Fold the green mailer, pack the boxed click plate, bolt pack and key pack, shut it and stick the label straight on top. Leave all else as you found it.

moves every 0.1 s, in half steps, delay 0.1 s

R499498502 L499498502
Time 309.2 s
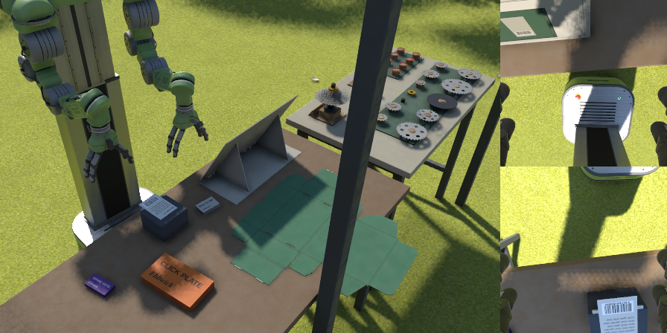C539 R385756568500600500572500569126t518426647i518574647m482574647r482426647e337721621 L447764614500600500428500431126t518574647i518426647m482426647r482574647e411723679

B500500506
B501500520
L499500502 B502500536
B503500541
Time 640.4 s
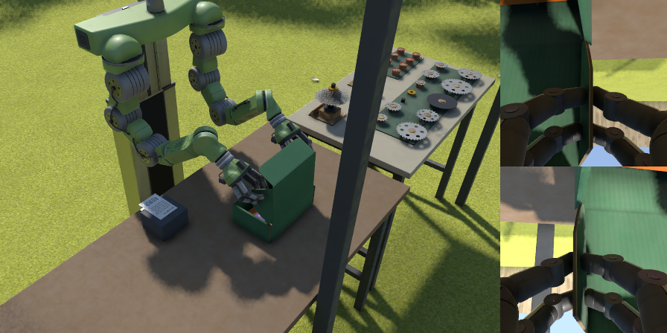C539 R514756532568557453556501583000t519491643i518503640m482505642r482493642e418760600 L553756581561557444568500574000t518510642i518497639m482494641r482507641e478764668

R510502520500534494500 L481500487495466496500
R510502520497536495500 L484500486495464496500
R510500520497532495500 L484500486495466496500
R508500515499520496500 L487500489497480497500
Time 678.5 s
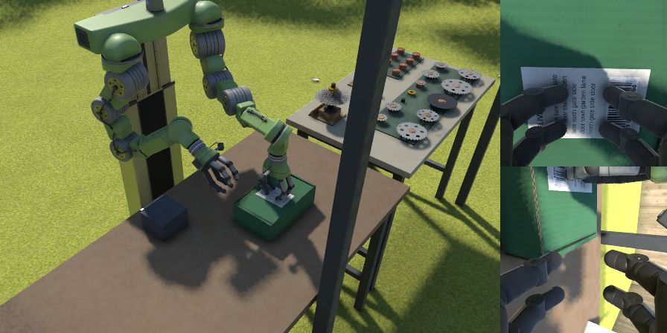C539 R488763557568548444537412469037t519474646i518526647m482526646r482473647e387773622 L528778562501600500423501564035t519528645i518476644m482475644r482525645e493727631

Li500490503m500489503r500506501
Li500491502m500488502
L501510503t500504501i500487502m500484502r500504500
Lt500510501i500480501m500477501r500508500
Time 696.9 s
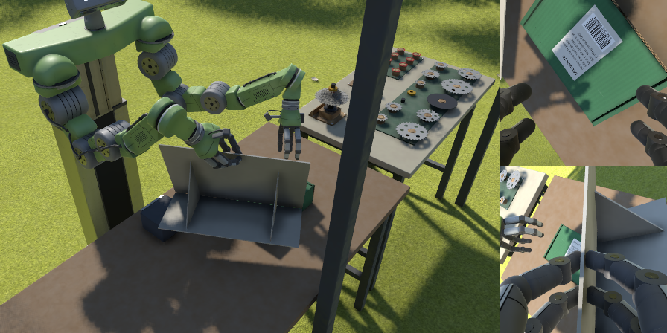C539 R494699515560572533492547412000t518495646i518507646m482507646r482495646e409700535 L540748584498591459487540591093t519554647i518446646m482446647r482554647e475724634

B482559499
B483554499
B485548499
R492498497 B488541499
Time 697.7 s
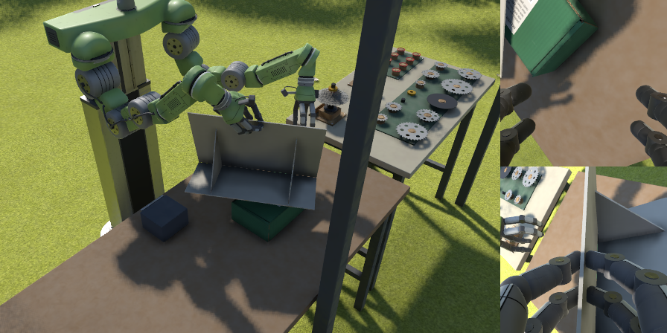C539 R510700554561573533491547412000t518495646i518507646m482507646r482495646e425700575 L556748623498591459488540591093t519554647i518446646m482446647r482554647e492724674

hold
hold
hold
hold
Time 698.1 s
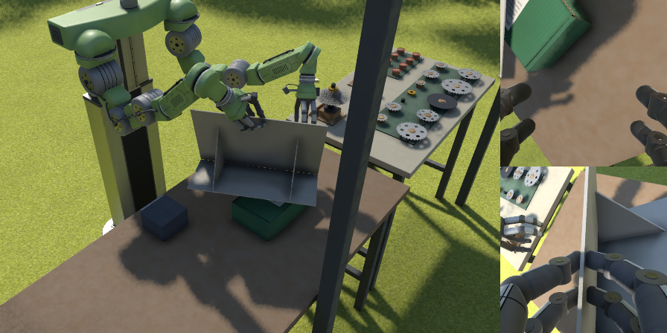C539 R510699556561572533491547412000t518495646i518507646m482507646r482495646e425700576 L556747625498591459488540591093t519554647i518446646m482446647r482554647e492724675

hold
hold
hold
hold
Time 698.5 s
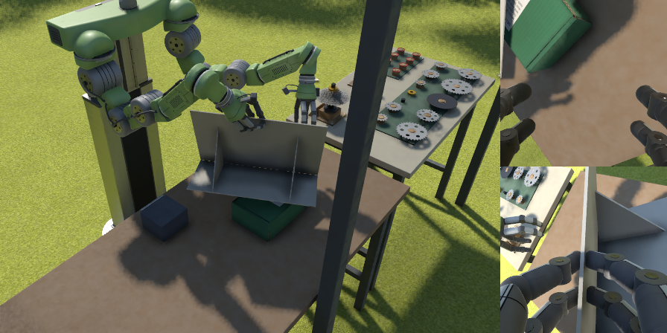C539 R510700556561572533491547412000t518495646i518507646m482507646r482495646e425700576 L556748625498591459488540591093t519554647i518446646m482446647r482554647e492724675

hold
L528490530500492500500t500498500i500503500m500502500r500499500
L561482563500484500500t500497500i500505500m500504500r500497500
L578476581500480500500t500492500i500513500m500512500r500488500
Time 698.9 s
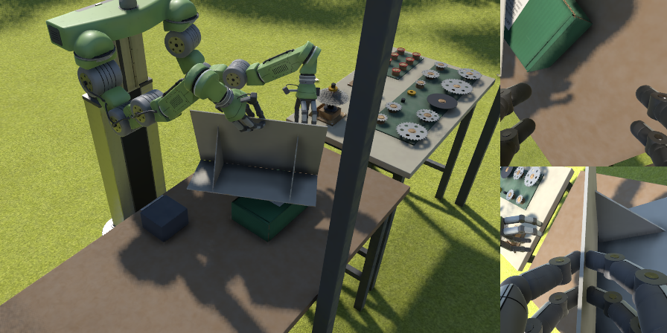C539 R510700555561572533491547412000t518495646i518507646m482507646r482495646e425700576 L558747626499591459486540591092t519554647i518446646m482446646r482554647e493723676

R501496511500498500500 L578478581500480500500t500496500i500505500m500504500r500496500
R511498537500488500500 L577478579501478498500i500503500m500504500r500496500
R523500569500478500500 L575478578501478498500i500502500m500503500r500497500
R531502591502472501500 L575476578501480498500t500499500e549472531
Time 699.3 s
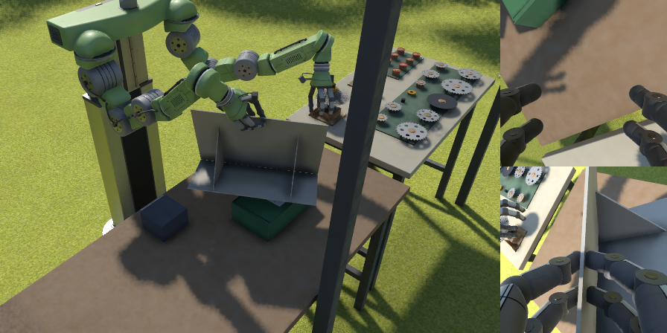C539 R511700558560572535494547412000t518495646i518507646m482507646r482495646e426700577 L575743643504591460473540588078t519548647i518454646m482453647r482547647e503716682

R532500598503470499500 L575476578499480497500t500497500i500504500m500505500r500495500e550470532
R532500598503470499500 L571478572499480497500t500495500r500496500e547468531
R534502594500470500500 L559480562501482498500
R532500593500470500500 L534486537t500496500
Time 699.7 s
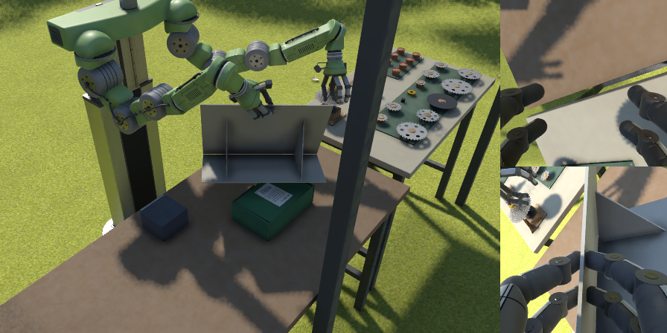C539 R518700578551572546512547413000t518495646i518507646m482507646r482495646e432699583 L591739658509591460461540583072t519546647i518458646m482458647r482542647e513709689

R530500592503470499500e541490529 Li500505500m500505500r500496500
R520502589503470499500 L498498499t500492499i500513499m500513499r500487498
R506508582503468499500 L494498498501498498500t500499500i500500501m500499500r500501500
R486512573501464498500 Li500496500m500496500r500504500
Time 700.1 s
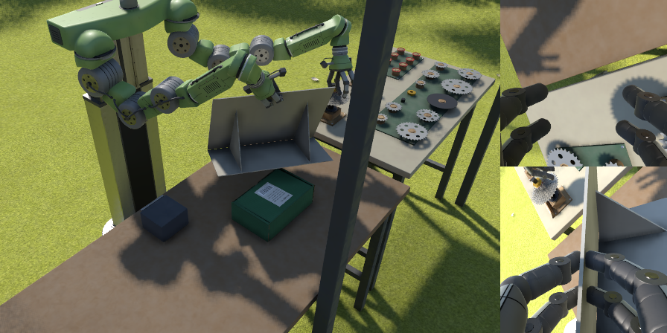C539 R525702600538572558533547418000t518495646i518507646m482507646r482495646e440696591 L596737663511591461458540581058t519539646i518465646m482466646r482535646e515706691

R468520563500462500500e506502519
R457520557500462500500e502506518 Li500497500
R456524555502462501500e502506520 L496496499
R457540551502468501500
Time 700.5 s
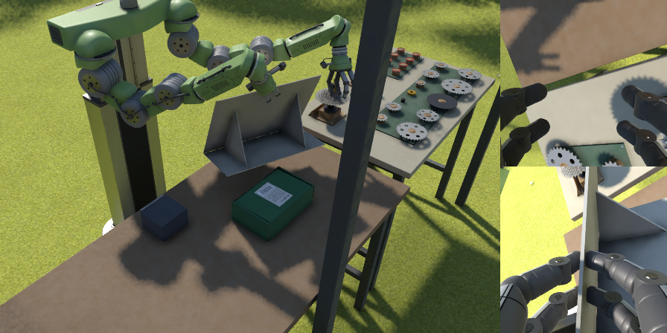C539 R520705612525572565551547428000t518495646i518507646m482507646r482495646e440697595 L596738663512591461457540581066t519541647i518459646m482460646r482541647e515706691

R459558547502474501500
R458570543502478501500
R461570540500482500500
R471566528499488502500
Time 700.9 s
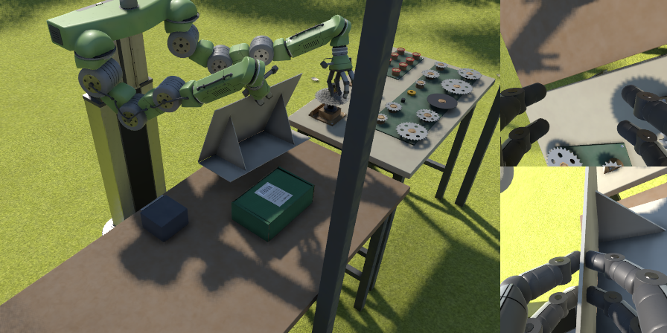C539 R512716622512572569565547440000t518495646i518507646m482507646r482495646e437703600 L596737663512591461457540581066t519541647i518459647m482460646r482541647e515706691

R483560513
R492556504502496501500
R496554499502498501500
R505542491
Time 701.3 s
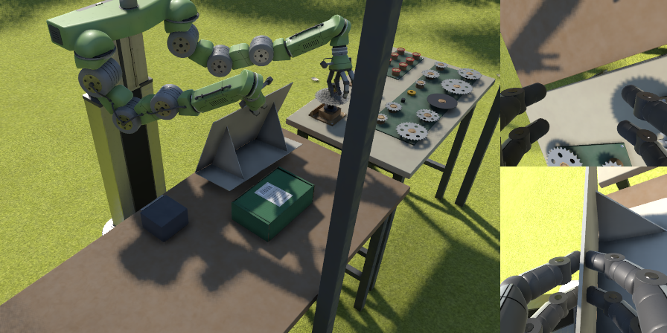C539 R509730626507572569568547444000t518495646i518507646m482507646r482495646e434712602 L596737663512591461457540581066t519541647i518459647m482460646r482541647e515706691

R514530484
R520520479
R520516477
R520514477
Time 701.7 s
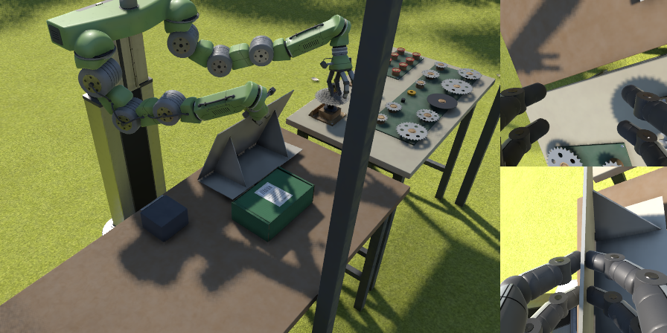C539 R512738623507571570568548444000t518495646i518507646m482507646r482495646e438716600 L596737663512591461457540581066t519541647i518459647m482460646r482541647e515706691

R517514480
R508508488e515510492 Le503496499
R499502496498500499500
hold
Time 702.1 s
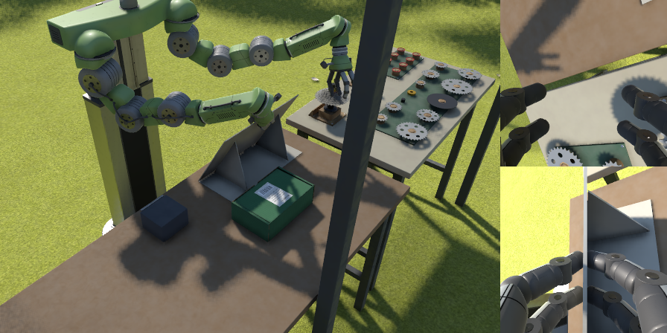C539 R516740620506571570567548444000t519495645i518508646m482507646r482495646e440717599 L596737663512591461457540581066t519541647i518459647m482460646r482541647e515706691

hold
hold
hold
L494498498
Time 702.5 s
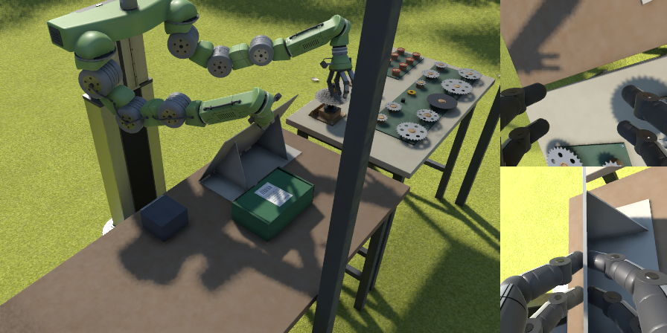C539 R516740620506572569567548444000t519495645i518508646m482507646r482495646e441717599 L596737663512591461457540581066t519541647i518459647m482460646r482541647e515705691

R494498500
hold
L494496500
hold
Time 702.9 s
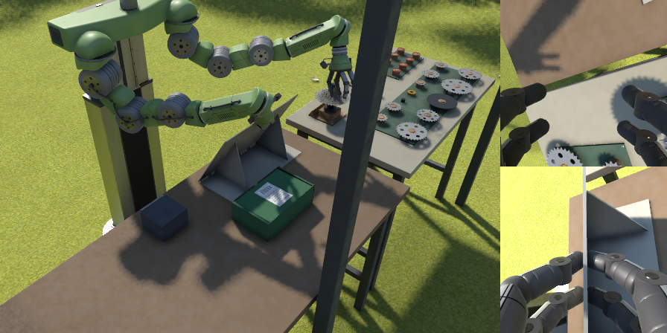C539 R516740620506572569567548444000t519495645i518508646m482507646r482495646e440717599 L596737663512591461457540581066t519541647i518459647m482460646r482541647e515706691

hold
Rt500512494i500482491m500483492r500518491
Rt500501500i500499500m500499500r500501500
Rt500499500i500501500m500501500r500499500
Rt500498500i500501500m500501500r500499500
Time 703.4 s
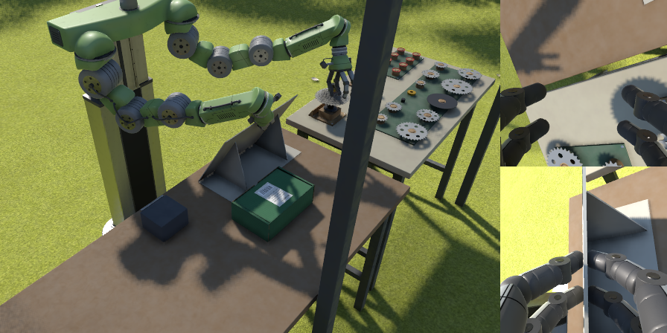C539 R516740620506572569568548444000t519494646i518510647m482509647r482493647e440717599 L596737663512591461457540581066t519541647i518459647m482460646r482541647e515706691

Rt500498499i500501499m500501499r500499499
Rt500498499i500501499m500502499r500498499
Rt500491500i500508499m500509499r500489499
Rt500486501i500515500m500514500r500484500
Rt500482501i500518500m500518500r500481500
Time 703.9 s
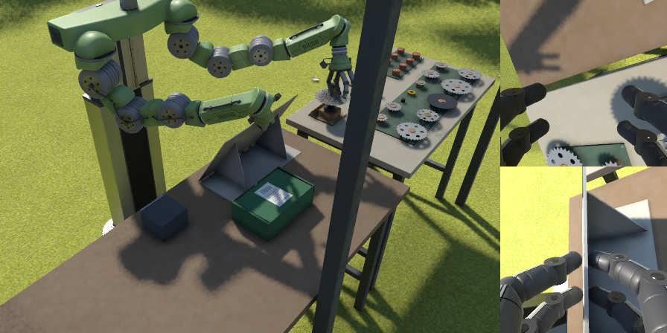C539 R516740620506572569568548444006t519490645i518512646m482512646r482490646e440717599 L596737663512591461457540581066t519541647i518459647m482460646r482541647e515706691

Rt500487501i500512501m500512501
Rt500492500
hold
hold
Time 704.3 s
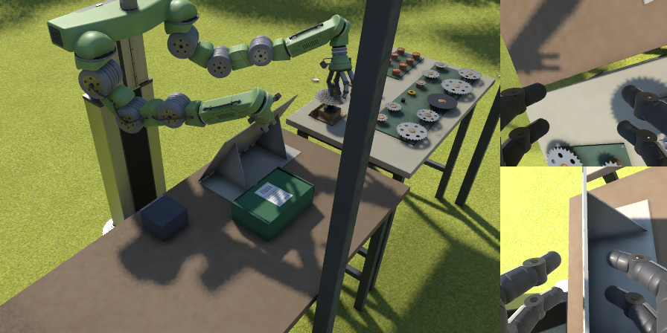C539 R516740620507572569568548444042t519471646i518529647m482528647r482471646e440717599 L596737663512591461457540581066t519541647i518459647m482460646r482541647e515706691

hold
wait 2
R500470481504506495500
R506442464507510492500i500501500m500501500
R507426454510514491500
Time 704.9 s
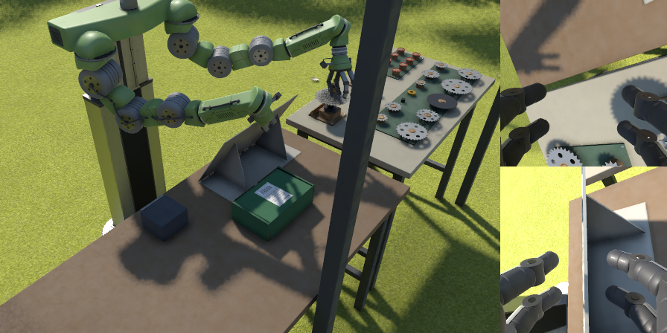C539 R516736618510570570567547443042t519471646i518529647m482528647r482471646e440717598 L596737663512591461457540581066t519541647i518459647m482460646r482541647e515706691

R505432455511514493500t500497500i500503500m500504500r500497500
R502438463512516489500i500503500
R499448472513516487500
R496452475515518488500t500496500i500504500m500504500r500496500
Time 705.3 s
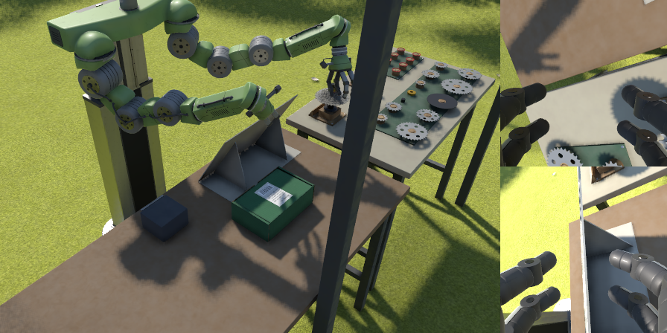C539 R518722609524563574564548439047t519468646i518532647m482532647r482469646e438711591 L596737663512591461457540581066t519541647i518459647m482460646r482541647e515706691

R496454475514518490500t500497500m500503500
R496454475513518487500t500494500i500506500m500506500r500494500
R496454475513518487500t500498500i500503500m500503500r500497500
R496454475515518488500t500494500i500506500m500506500r500494500
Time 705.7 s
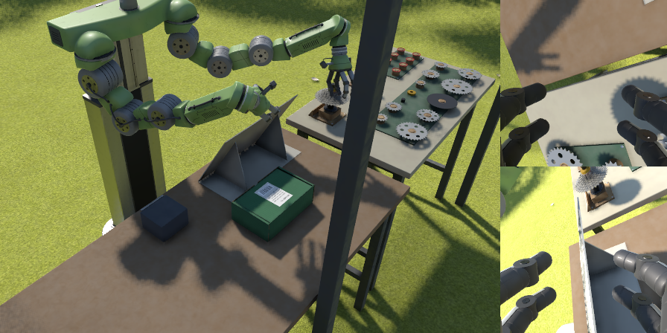C539 R519713604536555576560548436056t519464646i518536647m482536647r482464646e434713589 L596737663512591461457540581066t519541647i518459647m482460646r482541647e515706691

R495456477512516489500
R494472485509510492500
R496488494 L496498501
hold
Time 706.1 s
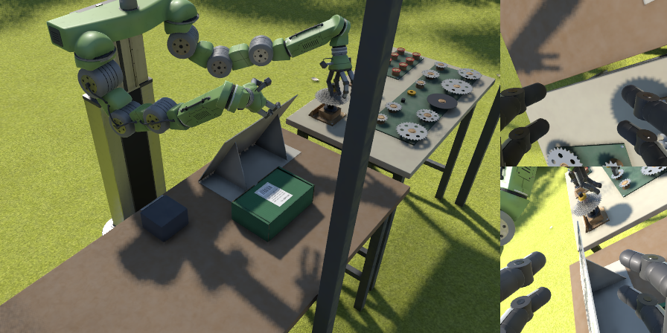C539 R519706600546546575557550435065t519459646i518540647m482541647r482460646e431715587 L596737663512591461457540581066t519541647i518459647m482460646r482541647e515706691

hold
hold
hold
hold
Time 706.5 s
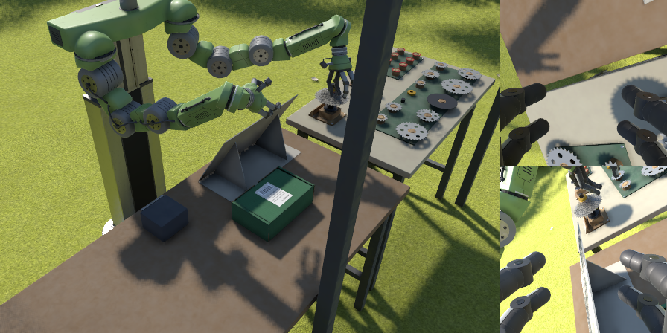C539 R519706601546546576557550435065t519459646i518540647m482541647r482460646e431715587 L596737663512591461457540581066t519541647i518459647m482460646r482541647e515706691

hold
hold
hold
hold
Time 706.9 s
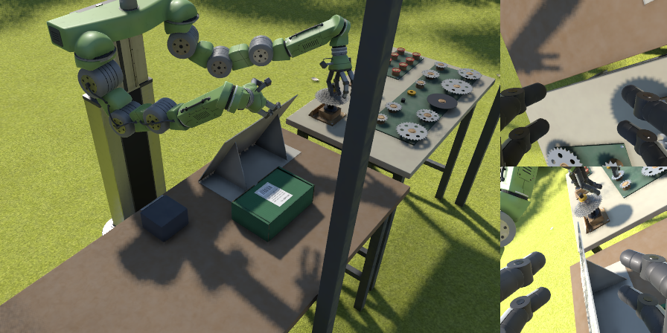C539 R519706601546546576557550435065t519459646i518540647m482541647r482460646e431715587 L596737663512591461457540581066t519541647i518459647m482460646r482541647e515706691

hold
hold
hold
hold
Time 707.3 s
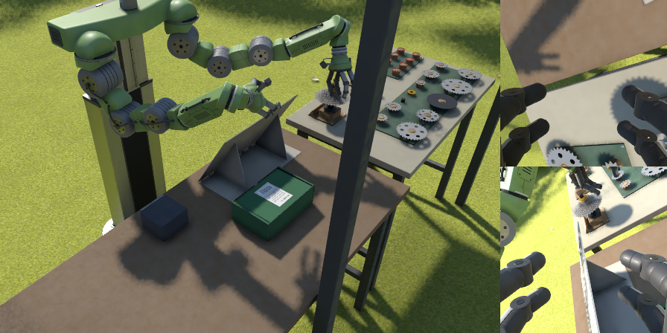C539 R519706601546546576557550435065t519459646i518540647m482541647r482460646e431715587 L596737663512591461457540581066t519541647i518459647m482460646r482541647e515706691

done
